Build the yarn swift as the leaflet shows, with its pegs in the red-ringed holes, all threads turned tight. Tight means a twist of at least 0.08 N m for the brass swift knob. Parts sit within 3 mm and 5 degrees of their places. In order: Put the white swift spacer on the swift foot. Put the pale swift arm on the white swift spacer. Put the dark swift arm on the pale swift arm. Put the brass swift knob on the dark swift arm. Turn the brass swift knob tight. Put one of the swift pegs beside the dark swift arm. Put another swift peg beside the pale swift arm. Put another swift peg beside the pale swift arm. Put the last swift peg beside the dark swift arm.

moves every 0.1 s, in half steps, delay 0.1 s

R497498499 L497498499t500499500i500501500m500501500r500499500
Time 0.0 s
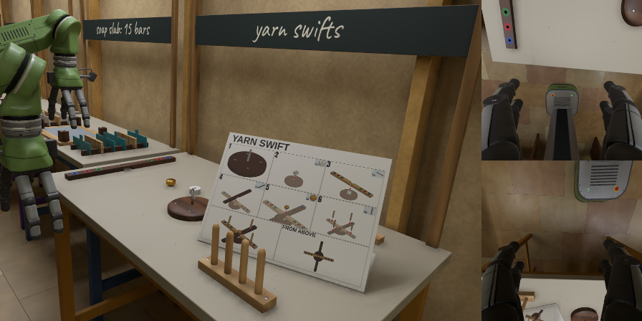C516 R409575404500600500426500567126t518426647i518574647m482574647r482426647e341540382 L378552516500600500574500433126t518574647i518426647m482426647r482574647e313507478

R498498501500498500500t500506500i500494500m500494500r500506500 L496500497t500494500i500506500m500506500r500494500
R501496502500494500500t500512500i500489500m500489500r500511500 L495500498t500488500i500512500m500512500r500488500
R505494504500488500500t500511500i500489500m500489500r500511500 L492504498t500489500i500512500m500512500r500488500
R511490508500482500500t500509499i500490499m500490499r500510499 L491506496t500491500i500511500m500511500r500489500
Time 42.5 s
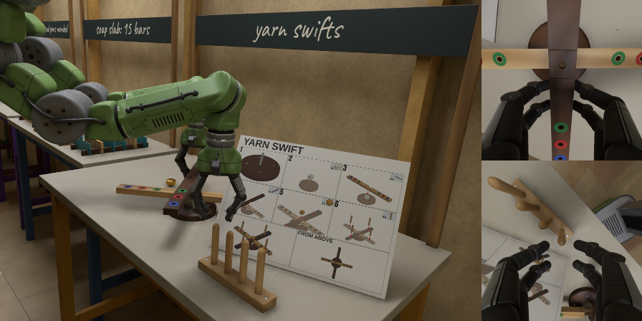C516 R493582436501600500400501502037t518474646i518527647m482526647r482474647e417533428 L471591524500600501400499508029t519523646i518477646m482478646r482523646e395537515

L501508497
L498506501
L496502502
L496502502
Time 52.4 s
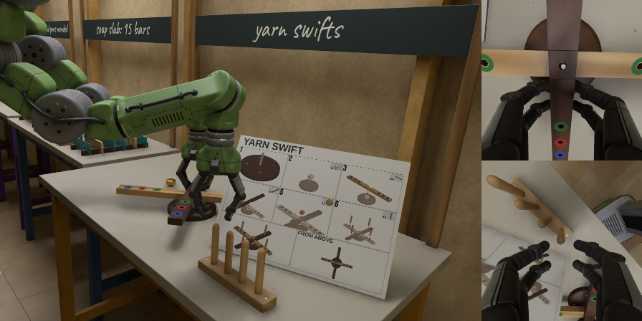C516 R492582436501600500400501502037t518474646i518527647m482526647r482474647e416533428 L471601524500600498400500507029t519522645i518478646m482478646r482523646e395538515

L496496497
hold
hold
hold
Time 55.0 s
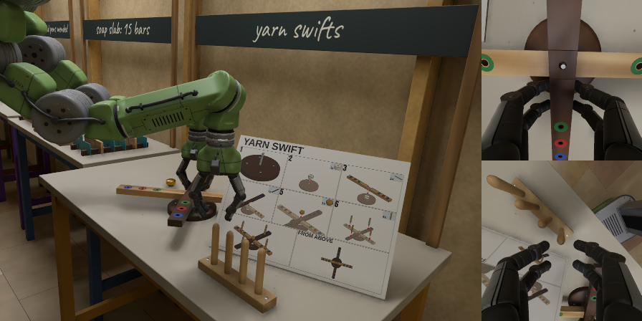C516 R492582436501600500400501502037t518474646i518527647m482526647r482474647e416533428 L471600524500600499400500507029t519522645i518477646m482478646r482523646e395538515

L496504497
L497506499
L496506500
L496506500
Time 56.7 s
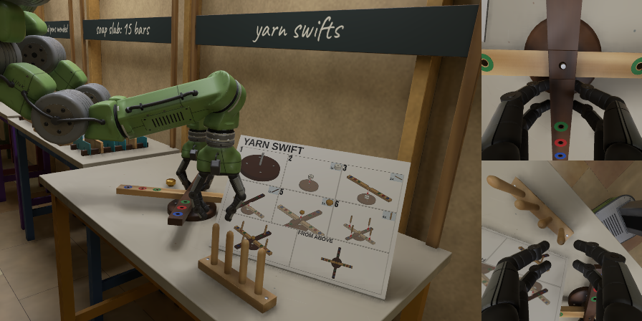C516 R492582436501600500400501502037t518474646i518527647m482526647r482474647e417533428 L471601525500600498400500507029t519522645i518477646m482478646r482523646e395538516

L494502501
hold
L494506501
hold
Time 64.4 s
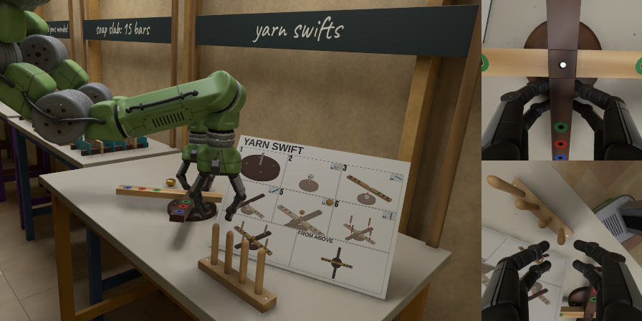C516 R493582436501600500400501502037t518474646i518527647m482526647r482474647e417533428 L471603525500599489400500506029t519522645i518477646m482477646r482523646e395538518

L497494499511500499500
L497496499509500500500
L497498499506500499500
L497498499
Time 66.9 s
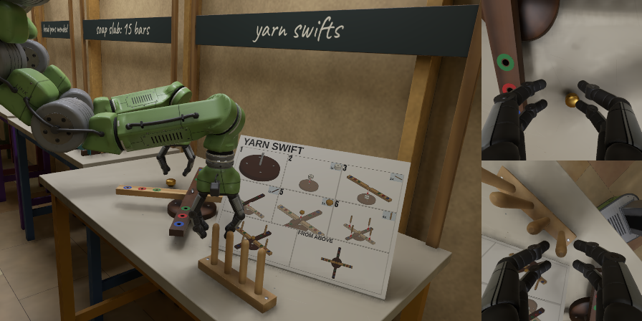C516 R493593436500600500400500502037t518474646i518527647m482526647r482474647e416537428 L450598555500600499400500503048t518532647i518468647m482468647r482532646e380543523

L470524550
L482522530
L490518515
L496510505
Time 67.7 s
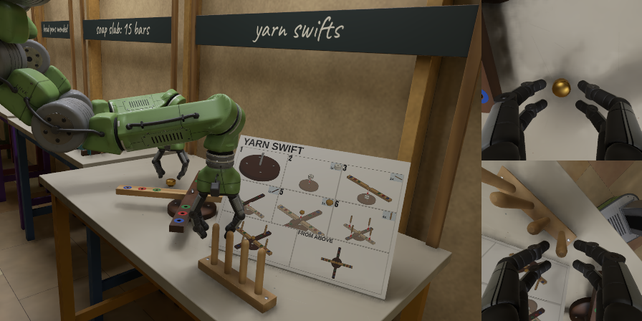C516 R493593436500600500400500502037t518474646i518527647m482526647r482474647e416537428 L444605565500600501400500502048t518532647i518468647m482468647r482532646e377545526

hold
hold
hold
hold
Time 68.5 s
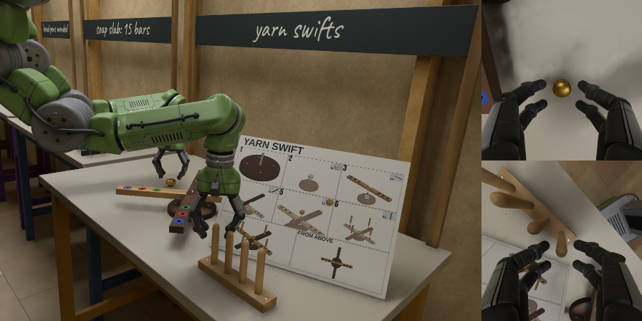C516 R493593436500600500400500502037t518474646i518527647m482526647r482474647e416537428 L445605564500600501400500502048t518532647i518468647m482468647r482532646e377545526

hold
L498504501t500495500i500505500m500504500r500496500
L498508501m500505500r500495500
L498514501499498498500t500495500i500505500m500505500r500495500
L498518501t500495500i500505500m500505500r500495500
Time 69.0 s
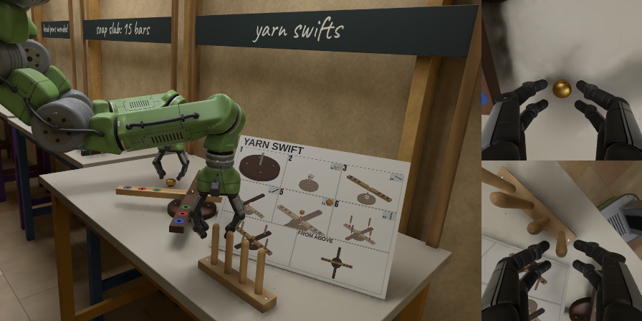C516 R493593436500600500400500502037t518474646i518527647m482526647r482474647e416537428 L445606564500600501400500502042t518529647i518471647m482471647r482529646e377545526

L497520499t500495500i500505500m500505500r500495500
L497520499t500495500i500505500m500505500r500495500
L498516501t500495500i500505500m500505500r500495500
L498512501t500495500i500505500m500505500r500495500
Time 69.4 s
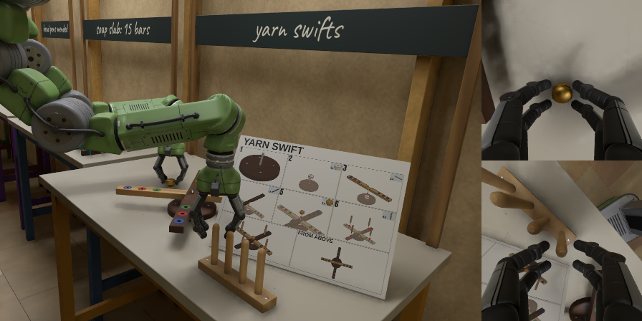C516 R493593436500600500400500502037t518474646i518527647m482526647r482474647e416537428 L445610565500600500400500501030t518523647i518476647m482476647r482523646e377545526

Lt500495500i500505500m500505500r500495500
L497500499t500495500i500505500m500505500r500495500
Lt500499500i500505500m500505500r500495500
Lt500501500i500505500m500505500r500495500
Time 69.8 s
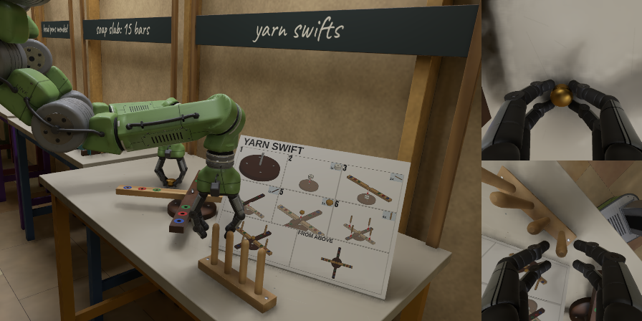C516 R493593436500600500400500502037t518474646i518527647m482526647r482474647e416537428 L445612565500600500400500501019t518517647i518482647m482482647r482518646e377545526

Li500501500m500502500r500495500
Lt500496499i500504499m500503499r500497499
Lt500492498i500508497m500508497r500492497
Lt500492497i500510496m500509496r500491496
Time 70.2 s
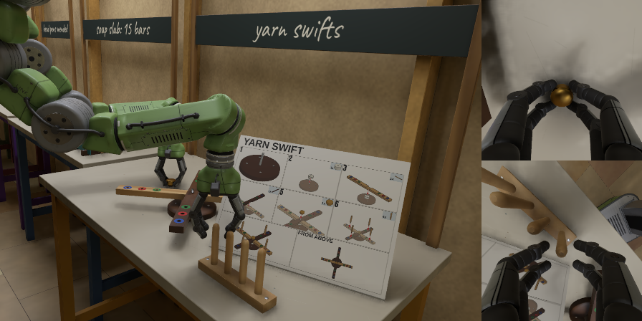C516 R493593436500600500400500502037t518474646i518527647m482526647r482474647e416537428 L445612565500600500400500501018t518518647i518484647m482484647r482515647e377545526

Li500510496m500509496
Li500510496
Lm500509497r500491496
L497488499t500494498
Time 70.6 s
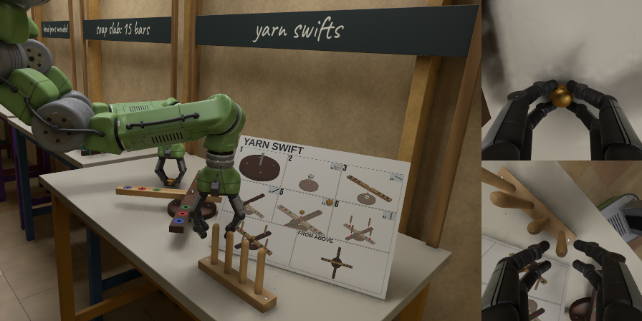C516 R493593436500600500400500502037t518474646i518527647m482526647r482474647e416537428 L445612565500600500400500501013t518515646i518486646m482486646r482514646e377545526

L499478498
L503468489i500510496
L511462474498498501500t500494498
L522458452498496501500t500493498i500512496m500511496r500489496
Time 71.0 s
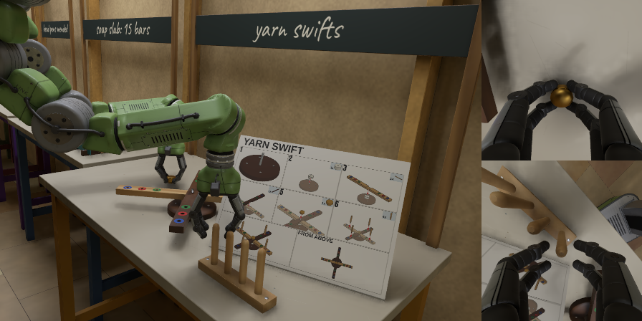C516 R493593436500600500400500502037t518474646i518527647m482526647r482474647e416537428 L445607563500600500400500501012t519514646i518486646m482486646r482513646e378545526

R499500498 L530460432500494500500t500492497i500512495
L536462419500494500500
L538464414500492500500
L542464412500490500500
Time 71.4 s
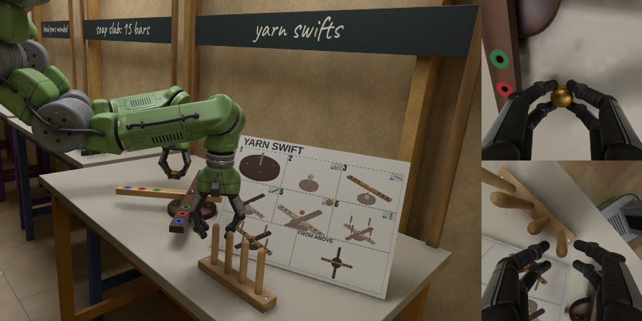C516 R493593436500600500400500502037t518474646i518527647m482526647r482474647e416537428 L451600551500600500400500497012t519514646i518486646m482487646r482513646e380544522

L539468411498486501500
L540472413497482499500
L541472415499480498500
L537478421500482500500
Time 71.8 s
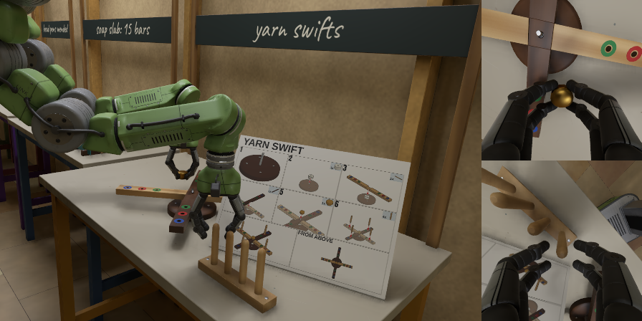C516 R493593436500600500400500502037t518474646i518527647m482526647r482474647e416537428 L461593531500600500401500487012t519514646i518486646m482487646r482513646e385542517

L535484429498488501500
L528492442497494499500
L519500456499496498500
L509508475
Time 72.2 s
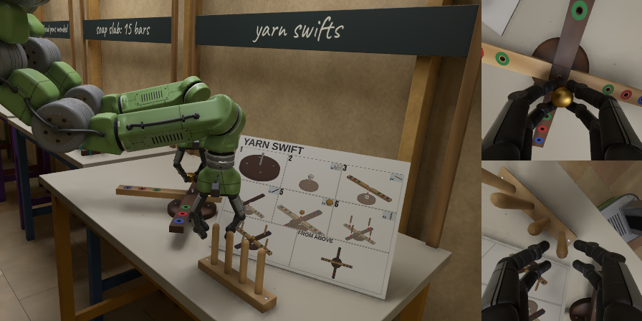C516 R493593436500600500400500502037t518474646i518527647m482526647r482474647e416537428 L469590516499600500403499477012t519514646i518486646m482487646r482513646e392539512

L503510489
L499508498
L498504501
L498502501
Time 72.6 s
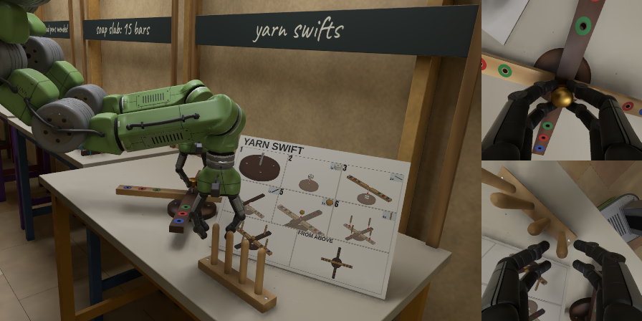C516 R493593436500600500400500502037t518474646i518527647m482526647r482474647e416537428 L470593512500600500403500476012t519514646i518486646m482487646r482513646e394538510

hold
hold
hold
hold
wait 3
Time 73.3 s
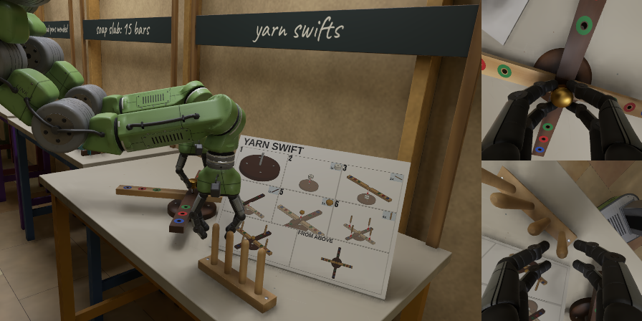C516 R493593436500600500400500502037t518474646i518527647m482526647r482474647e416537428 L471593512500600500403500476012t519514646i518486646m482487646r482513646e394538510

hold
L496500502
Lt499492497i501512495m501510496r501489496
L496504502i501512495m501510496r501489496
L496506502i501512495m501510496r501489496
L496506502i501512495m501510496r501489496
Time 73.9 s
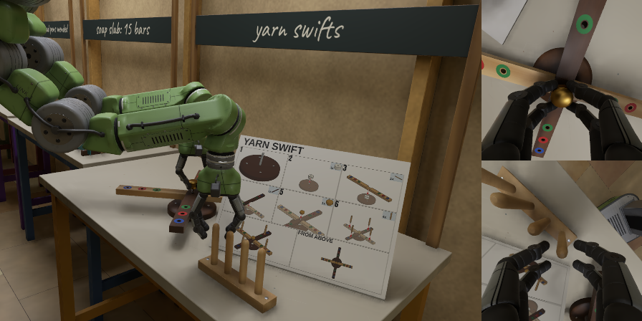C516 R493593436500600500400500502037t518474646i518527647m482526647r482474647e416537428 L470594512500600500403500476012t519514646i518486646m482487646r482513646e393538510

L497506499i501512495m501510496r501489496
L497508499i501512495m501510496r501489496
L497508499i501512495m501510496r501489495
L498504501i501512495m501510496r501489495
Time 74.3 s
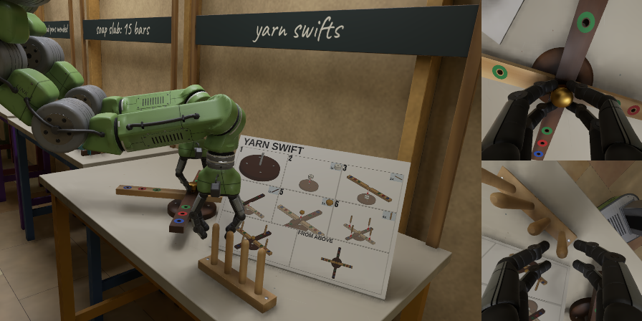C516 R493593436500600500400500502037t518474646i518527647m482526647r482474647e416537428 L470596512500600500403500476012t519514646i518486646m482487646r482513646e393539510

L497502499i501512495m501510496r502489495
Li502511495m502510496r502489496
Li502511495m502510496r502490496
Li502511495m502510496r502490496
Li502511496m502510496r502489496
L497500499500502500500i502511496m502510496r502489496
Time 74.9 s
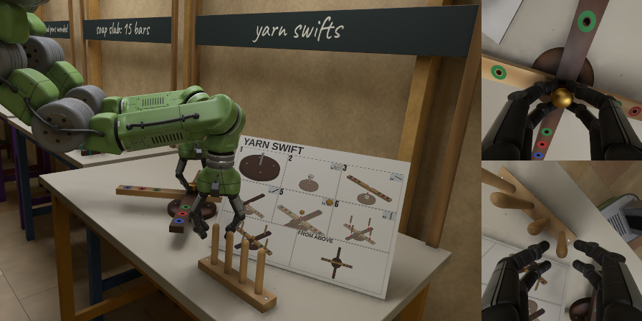C516 R493593436500600500400500502037t518474646i518527647m482526647r482474647e416537428 L470596512500600500403500476011t519514646i518487646m482487645r482513646e393539510

L497502499500510500500i502511496m502510497r502489496
L497502499500520500500i502511496m502510497r502489496
L497502499500540500500i502511496m502510497r502489496
L497502499500560500500i502511496m502510496r502489496
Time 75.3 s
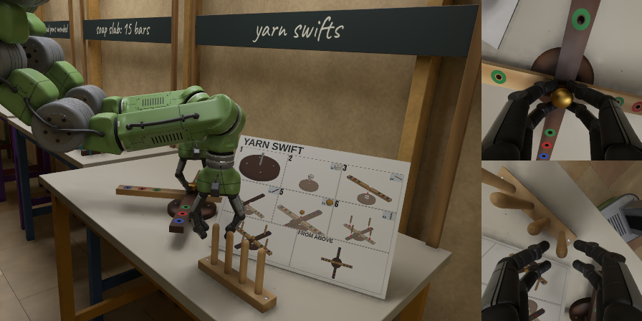C516 R493593436500600500400500502037t518474646i518527647m482526647r482474647e416537428 L470596512500600500400500492011t519514646i518487646m482487646r482513646e393539510

L497502499500584500500i502511496m502510496r502489496
L497502499500602500500i502511495m502510496r502489495
L496502500500610500500t499492497i502511496m502509497r502489496
L496502500500614500500i502511496m502509497r502489496
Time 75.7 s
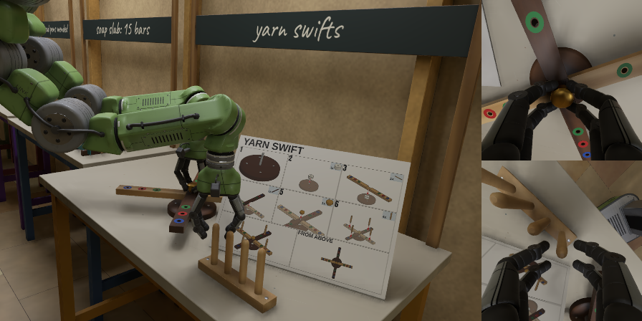C516 R493593436500600500400500502037t518474646i518527647m482526647r482474647e416537428 L470596512500600500413500550011t519514646i518487646m482487645r482513646e393538510

L496502502500614500500i502511496m502510497r502489496
L496502502500614500500i502511496m502510497r502489496
L498502501500612500500i502511496m502510497r502490496
L498502501500612500500i502512495m502510496r502490496
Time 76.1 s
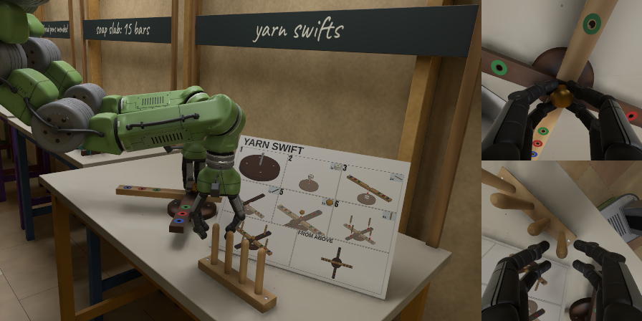C516 R493593436500600500400500502037t518474646i518527647m482526647r482474647e416537428 L470597512500600500489500599011t518514646i518487646m482487646r482513646e393537510

L496502502500614500500i502512495m502510496r502490496
L496502502501612502500i502512495m502510496r502490496
L498502501501612502500i502511495m502510496r502490496
L496502502500614500500i502512495m502510496r502490496
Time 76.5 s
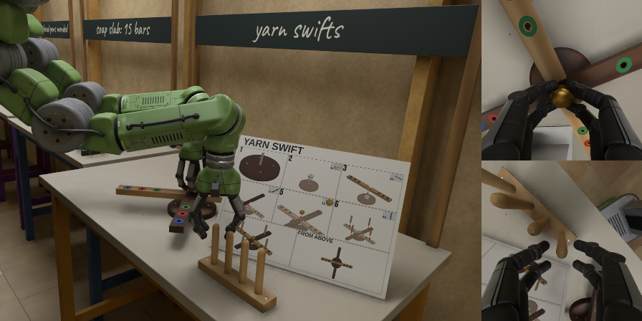C516 R493593436500600500400500502037t518474646i518527647m482526647r482474647e416537428 L470597512499600500558500582011t518514646i518487646m482487646r482513646e393536510

L496502502499614498500i502512495m502510496r502490496
L496502502500612500500i502512495m502510496r502490496
L496502502500612500500i502512495m502510496r502490496
L498502501500612500500i502511496m502510497r502490496
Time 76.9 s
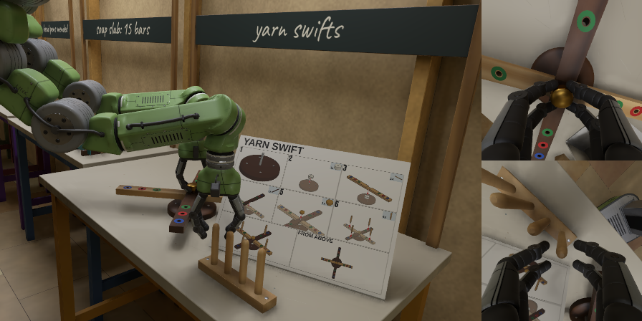C516 R493593436500600500400500502037t518474646i518527647m482526647r482474647e416537428 L470597512500600500599500512011t518514646i518487646m482487645r482513646e393535510

L498500501500612500500i502511496m502510497r502490496
L496500502500614500500i502512495m502510496r502490496
L496502502499614498500i502512495m502510496r502490496
L498502501499612498500i502512495m502510496r502490496
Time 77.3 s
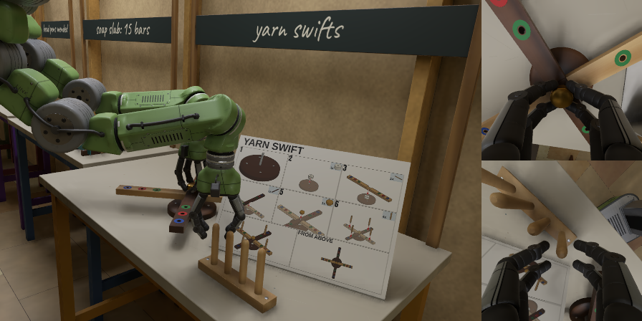C516 R493593436500600500400500502037t518474646i518527647m482526647r482474647e416537428 L470597512500600500575500434011t518513646i518487646m482487646r482513646e393534510

L498502501500612500500i502512495m502510496r502490496
L498502501500610500500i502512495m502510496r502490496
L498500501500610500500i502511496m502510497r502490496
L498500501500608500500i502511496m502510497r502490496
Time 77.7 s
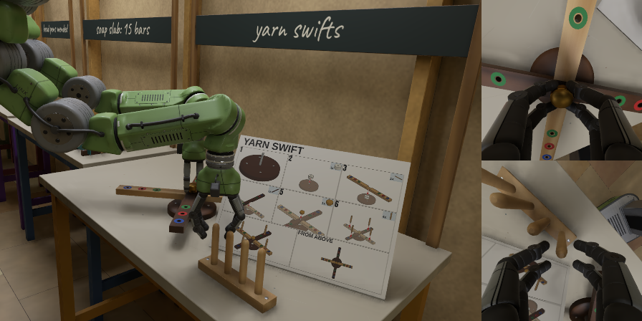C516 R493593436500600500400500502037t518474646i518527647m482526647r482474647e416537428 L470597512500600500502500400011t518513646i518487646m482487645r482513646e393532510

L498502501500592500500i502511496m502510497r502490496
L498502501499568498500i502512495m502510496r502490496
L498502501499536498500i502511495m502510496r502490496
L498502501500512500500i502511495m502510496r502490496
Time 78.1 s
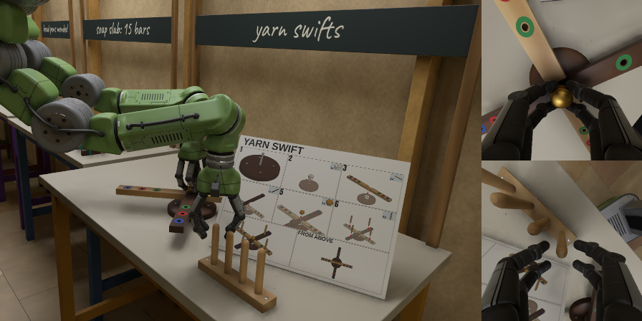C516 R493593436500600500400500502037t518474646i518527647m482526647r482474647e416537428 L470597512501600500445500416011t518513646i518487646m482487645r482513646e393531510

Li502511496m502510497r502490496
Li502511496m502510497r502490496
L498498501500500500500i502511496m502510497r502490496
Li502511496m502510497r502490496
Li502512495m502510496r502490496
Li502511495m502510496r502490496
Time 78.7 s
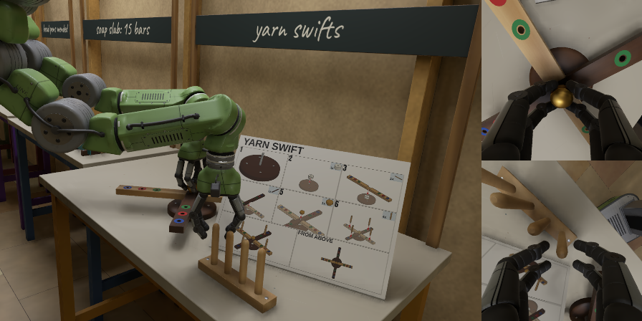C516 R493593436500600500400500502037t518474646i518527647m482526647r482474647e416537428 L470597512500600500443500418011t518513646i518487646m482487646r482513646e393531510

Li502511495m502510496r502490496
Li502511496m502510497r502490496
Li502511496m502510497r502490496
Li502511496m502510497r502490496
Li502511496m502509496r502490496
L498500501t500497498i501505498m501505498r501495498
L498502501500496500500t500501500i500499500m500500501r500500501
L498502501500494500500m500499500r500501500
L497502499500492500500t500501500i500498500m500498500r500501500
L497502499500488500500t500502500i500498500m500498500r500502500
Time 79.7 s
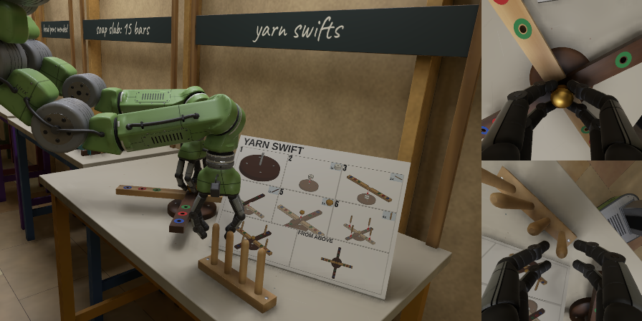C516 R493593436500600500400500502037t518474646i518527647m482526647r482474647e416537428 L470597512500600500445500416013t519515646i518486646m482486646r482514647e393531510

L498502501500480500500t500503500i500496500m500497500r500503500
L498500501500454500500t500508500i500491500m500492500r500509500
L497498499499420498500i500493500m500491500r500510499
L497498499499402498500t500504501m500494501r500510500
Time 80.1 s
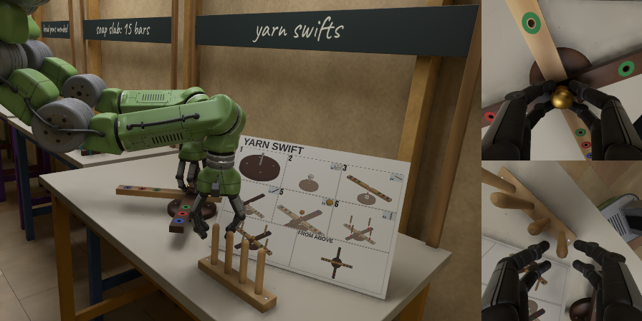C516 R493593436500600500400500502037t518474646i518527647m482526647r482474647e416537428 L470597512500600500462500407022t519519646i518482646m482482646r482518646e393531510

L496498500500396500500r500503501
L496498502500396500500
L498498501500396500500
L498498501500396500500r500498500
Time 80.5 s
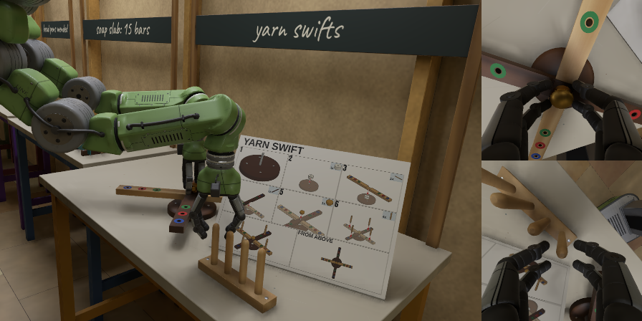C516 R493593436500600500400500502037t518474646i518527647m482526647r482474647e416537428 L470597512500600500545500411030t519523647i518477646m482476647r482525647e393533510

L497498499500396500500
L497498499500396500500
L498498501500396500500
L496498502500396500500
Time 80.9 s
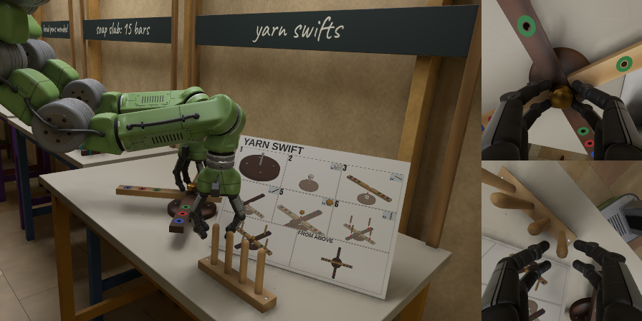C516 R493593436500600500400500502037t518474646i518527647m482526647r482474647e416537428 L470597512500600500591500459030t519523647i518477646m482476647r482524647e393534510

L496498502500396500500
L497498499500396500500
L497498499500396500500
L498498501500396500500
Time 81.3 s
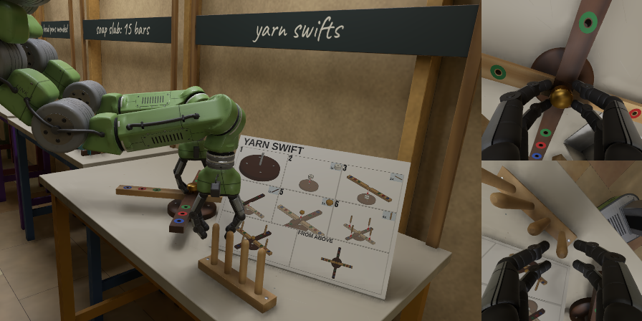C516 R493593436500600500400500502037t518474646i518527647m482526647r482474647e416537428 L470597512500600500594500535030t519523647i518477646m482476647r482524647e393536510

L496500502500396500500
L498498501500396500500
L497498499500394500500
L498498501500396500500
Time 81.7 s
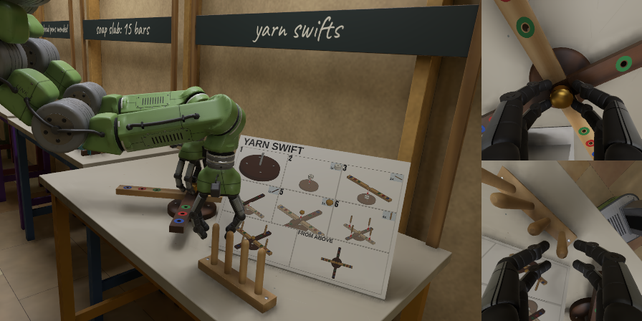C516 R493593436500600500400500502037t518474646i518527647m482526647r482474647e416537428 L470597512500600500542500591030t519523647i518477646m482476647r482524647e393537510

L496498502500396500500
L496498502500396500500
L497498499500396500500
L497498499500396500500
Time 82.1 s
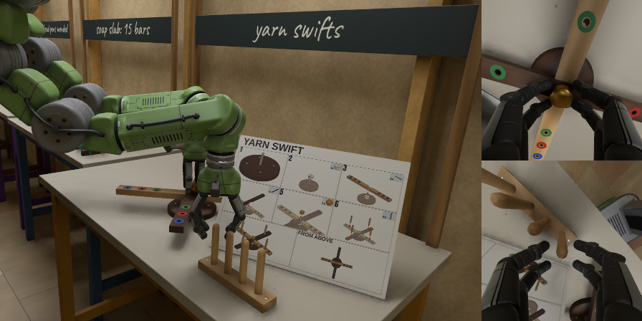C516 R493593436500600500400500502037t518474646i518527647m482526647r482474647e416537428 L470597512500600500466500594030t519523647i518477646m482476647r482524647e393538510

L498498501500396500500
L496498502500396500500
L498498501500396500500
L498498501499396498500
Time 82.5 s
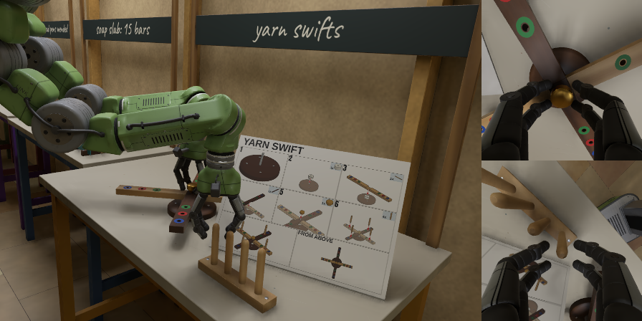C516 R493593436500600500400500502037t518474646i518527647m482526647r482474647e416537428 L470597512499600500410499543030t519523647i518477646m482476647r482524647e393538510

L498498501499396498500
L496500500500406500500
L497498499500424500500
L496498500500452500500
